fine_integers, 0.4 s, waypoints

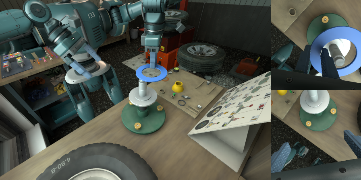R 328 -50 291, 33 42 -84, 78 -63 -1, 110. L 434 159 267, 0 1 -100, 62 -79 -1, 22. Base. Camera 767 -158 526, -63 41 -66, 59 80 -6
32767,-5042,29121,-25262,-11964,-7328,11000,43372,15948,26662,-29615,-10209,-15,2203,0,0,0

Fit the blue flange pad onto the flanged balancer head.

32777,-5062,29126,-25257,-11964,-7326,11000,42451,12410,26569,-29663,-10218,11,1841,-18,11,0
